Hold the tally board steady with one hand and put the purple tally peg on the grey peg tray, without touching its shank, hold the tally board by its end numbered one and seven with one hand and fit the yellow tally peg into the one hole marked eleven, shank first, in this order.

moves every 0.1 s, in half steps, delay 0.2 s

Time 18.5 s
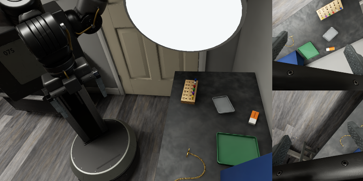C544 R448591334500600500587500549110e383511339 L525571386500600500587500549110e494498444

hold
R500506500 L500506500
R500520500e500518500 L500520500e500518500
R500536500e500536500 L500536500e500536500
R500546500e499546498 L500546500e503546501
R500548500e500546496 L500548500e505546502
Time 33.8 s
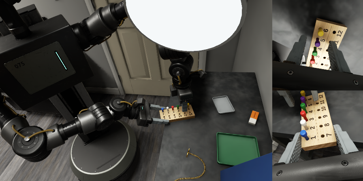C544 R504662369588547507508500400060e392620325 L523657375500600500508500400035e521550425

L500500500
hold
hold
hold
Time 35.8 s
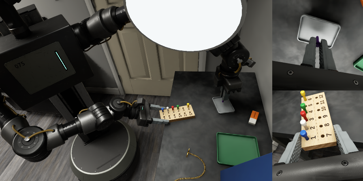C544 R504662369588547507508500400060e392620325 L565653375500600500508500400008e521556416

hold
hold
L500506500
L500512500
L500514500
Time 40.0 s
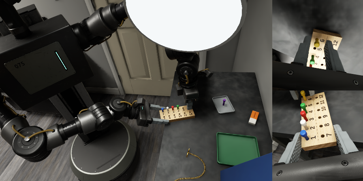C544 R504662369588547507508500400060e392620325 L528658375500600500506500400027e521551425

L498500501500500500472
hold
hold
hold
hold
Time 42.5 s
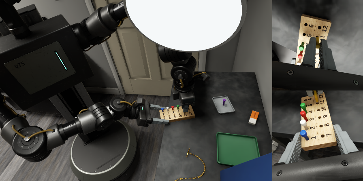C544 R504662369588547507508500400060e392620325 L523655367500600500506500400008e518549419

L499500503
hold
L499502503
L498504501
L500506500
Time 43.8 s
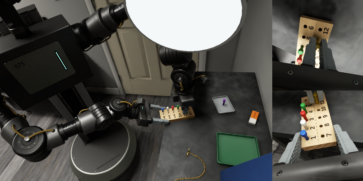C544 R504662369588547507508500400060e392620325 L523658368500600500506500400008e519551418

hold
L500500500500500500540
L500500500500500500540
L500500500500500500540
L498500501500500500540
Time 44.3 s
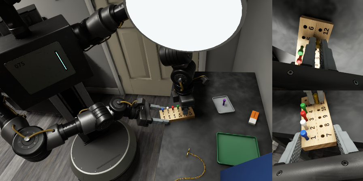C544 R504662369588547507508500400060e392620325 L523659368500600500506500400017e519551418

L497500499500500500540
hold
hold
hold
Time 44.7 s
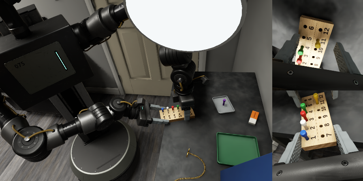C544 R504662369588547507508500400060e392620325 L523659368500600500506500400074e519551418

L500504504
L500516511
L501524513500498500500
L500528506
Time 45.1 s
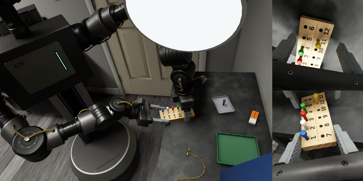C544 R504662369588547507508500400060e392620325 L523660368500600500506500400078e519551418

L499522503
L498510501
hold
L500498500500500500470
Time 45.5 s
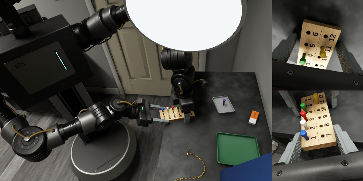C544 R504662369588547507508500400060e392620325 L523665370500600500507500400078e521555418

hold
hold
hold
hold
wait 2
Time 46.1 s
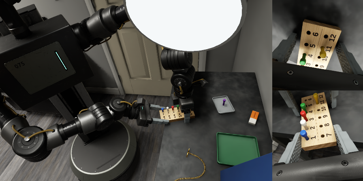C544 R504662369588547507508500400060e392620325 L523665370500600500507500400070e521555418

L499500498
hold
hold
R498500501500500500522
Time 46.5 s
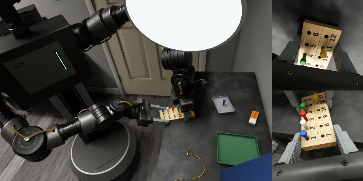C544 R504662369588547506507500400060e392620325 L523665370500600500507500400059e521555418

hold
hold
R500498500
hold
hold
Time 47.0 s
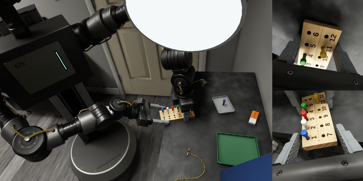C544 R504662369588547506507500400077e392620325 L523665370500600500507500400059e521555418

R493498499
R480494497
R460486497 L500490500
R440480496 L500476500
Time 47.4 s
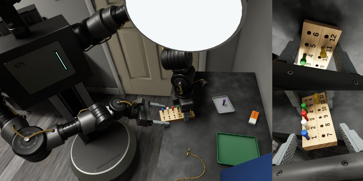C544 R503662369588547506507500400082e391620323 L523665370500600500507500400059e521555418

R429476496 L500468504500508500500
R428474497 L502468510500522500500
R440480496 L507476517500538500500
R458486498 L510488520500552500500
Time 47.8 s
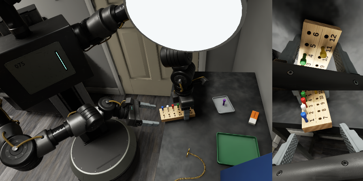C544 R492658368588547506507500400082e385620316 L523661370500600500505500400059e520552419

R476492499 L511496521501558502500e503496518
R489498500 L512498523501560502500
L512498523500562500500
L510498524499562498500
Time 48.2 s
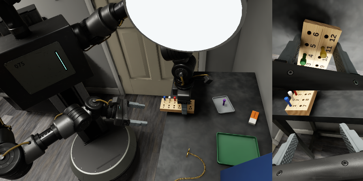C544 R482655367588547506507500400082e379619311 L525657374500600500469500405059e520549423

L510498524500562500500
L511500526500562500500
L512500525500562500500
L511500526500562500500
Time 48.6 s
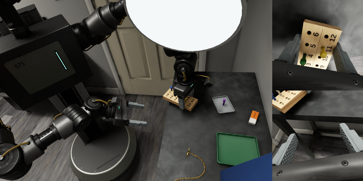C544 R482655367588547506507500400082e379619310 L528657380500600500425500434059e520547428

L510498524500560500500
L510498524502562499500
L509498522500562500500
L510500524501562502500
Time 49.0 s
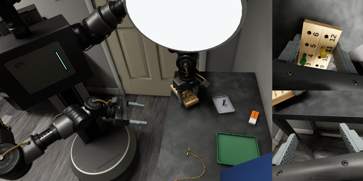C544 R482655367588547506507500400082e379619310 L530658385500600500405500469059e520545431

L508502520501556502500
L508502514500550500500
L505508513502538499500
L505518511502520499500
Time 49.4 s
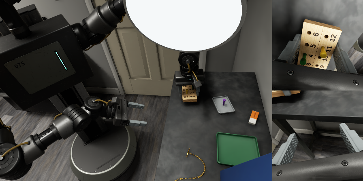C544 R482655367588547506507500400082e379619310 L532658390499600500401499515059e519544433

L503526507500508500500
L502530504
L501522502
hold
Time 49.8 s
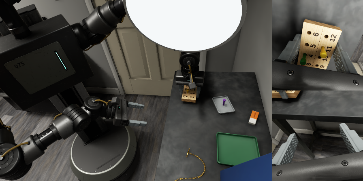C544 R482655367588547506507500400082e379619310 L533662392500600500406499533059e520546433

L497500499
hold
hold
L500500500500500500525
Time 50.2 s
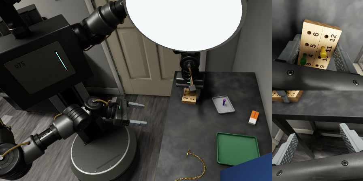C544 R482655367588547506507500400082e379619310 L533665392500600500406500533059e521548432

hold
L500498500
hold
hold
hold
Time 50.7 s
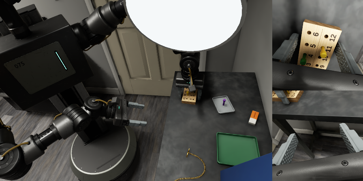C544 R482655367588547506507500400082e379619310 L533665392500600500406500533079e521548432

L500494500
L500482500
L498466501
L498450501
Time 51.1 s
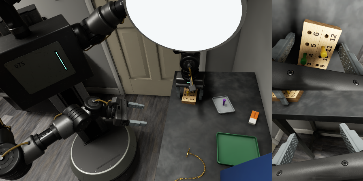C544 R482655367588547506507500400082e379619310 L534664392500600500406500533084e521547432

L500436500e484466524
L500426500
L498426501
L498436501
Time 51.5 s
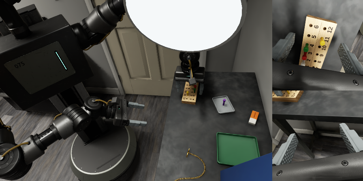C544 R482655367588547506507500400082e379619310 L533654392500600500406500533084e518541436

L500450500
L500464500
L499480498
L500492500
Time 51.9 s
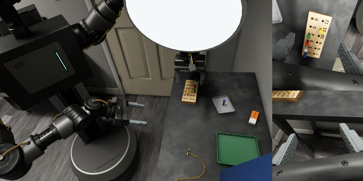C544 R482655367588547506507500400082e379619310 L533639392500600500406500533084e513532441

hold
hold
hold
hold
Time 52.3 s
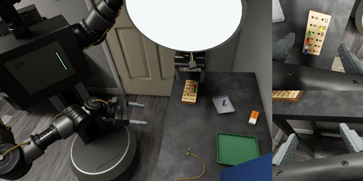C544 R482655367588547506507500400082e379619310 L533637392500600500406500533084e512532441

hold
hold
hold
hold
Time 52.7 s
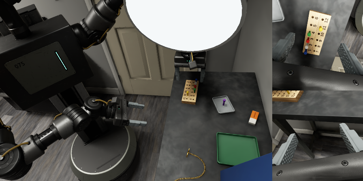C544 R482655367588547506507500400082e379619310 L533637392500600500406500533084e512532441

hold
hold
hold
hold
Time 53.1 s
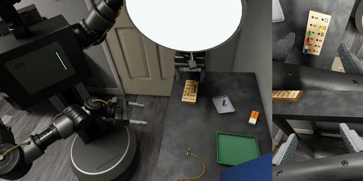C544 R482655367588547506507500400082e379619310 L533637392500600500406500533084e512532441

done
